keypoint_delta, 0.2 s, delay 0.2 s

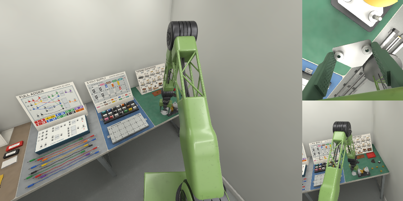R 132 836 725, 0 100 0, 98 0 -22, 68. Base. Head -1 44. Camera 919, 0 69 73, 100 0 0

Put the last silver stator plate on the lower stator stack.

R504480507514500449490499550 E499500
